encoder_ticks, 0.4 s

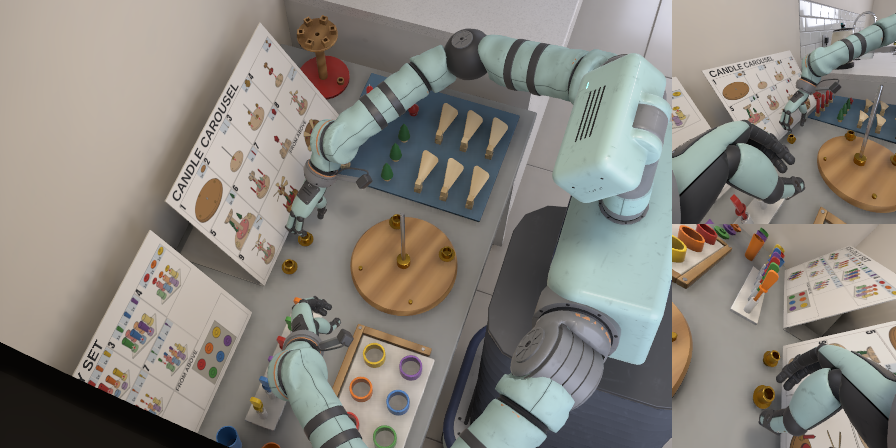R joints 72 31 -77 69 99 -46 -3, 556 -14 864, -2 -1 -100, 46 89 -1, 36, tips 12 15 104, 18 63 106, 3 64 105. L joints 35 73 -36 110 125 -57 21, 424 199 990, -34 -51 -79, -84 55 1, 16, tips 13 -25 105, 18 -54 105, 3 -53 105. Torso joints 288. Base. Camera 105 699 2453, 23 -41 -89, -93 -35 -8
2862,2404,1176,2834,3176,1524,2009,36,12,15,104,18,63,106,3,64,105,2449,2875,1640,3300,3469,1402,2288,16,13,-25,105,18,-54,105,3,-53,105,288,0,0,2048

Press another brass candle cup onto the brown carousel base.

2857,2352,1171,2765,3142,1553,2017,35,12,15,104,17,63,106,3,63,105,2448,2875,1640,3300,3469,1403,2288,17,13,-25,105,18,-53,106,3,-53,105,288,0,0,2048
